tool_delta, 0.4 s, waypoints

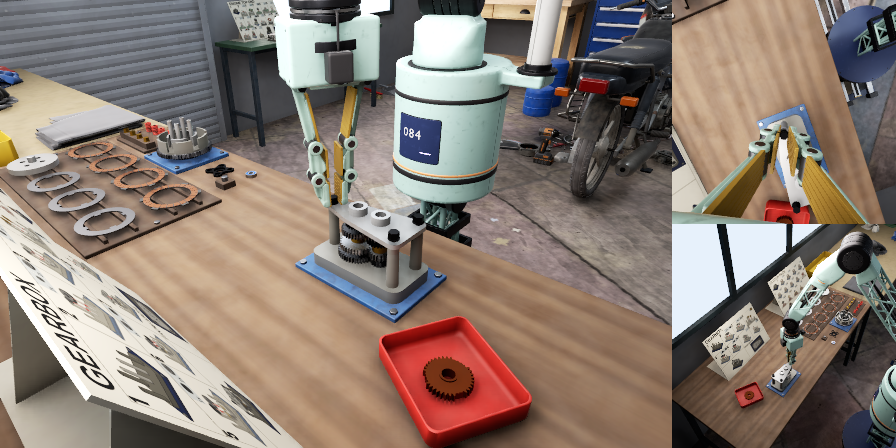R -16 301 623, 0 100 0, 95 0 30, 13. Base. Camera 1245, -2 50 86, 100 3 0

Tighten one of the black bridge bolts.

R500500498500500496514 B500500500
